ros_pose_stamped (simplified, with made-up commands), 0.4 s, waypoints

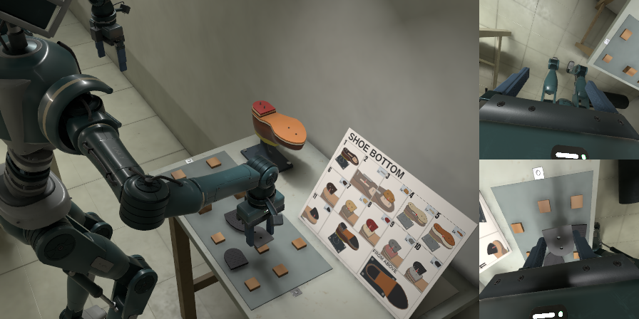R 286 -557 113, 1 0 -100, -99 12 -1, 52. L 328 130 316, 0 0 -100, 0 -100 0, 110. Base. Camera -353 -1172 1077, 53 57 -63, 73 -68 0
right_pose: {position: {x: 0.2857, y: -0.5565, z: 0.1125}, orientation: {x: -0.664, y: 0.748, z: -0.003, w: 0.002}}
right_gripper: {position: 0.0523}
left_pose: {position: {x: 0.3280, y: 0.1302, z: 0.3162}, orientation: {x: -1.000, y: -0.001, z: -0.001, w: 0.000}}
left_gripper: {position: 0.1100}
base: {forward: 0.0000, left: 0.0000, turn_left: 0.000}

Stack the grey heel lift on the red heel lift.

right_pose: {position: {x: 0.3836, y: -0.4618, z: 0.1792}, orientation: {x: -0.651, y: 0.759, z: -0.003, w: 0.004}}
right_gripper: {position: 0.0444}
left_pose: {position: {x: 0.3279, y: 0.1302, z: 0.3162}, orientation: {x: -1.000, y: -0.001, z: -0.001, w: 0.000}}
base: {forward: 0.0000, left: 0.0002, turn_left: 0.000}
